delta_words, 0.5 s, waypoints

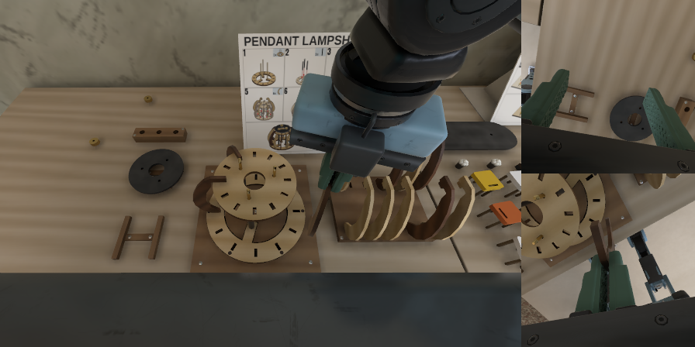R 87 240 147, 1 100 0, 95 -1 -30, 5. L -426 252 217, -21 98 -2, -5 1 100, 76. Base. Head 0 57. Camera 532, 0 84 54, 100 0 0

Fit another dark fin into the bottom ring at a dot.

R left 133 down 66 near 17 cw 11 close 5 L right 0 tipaway 0 B500500500
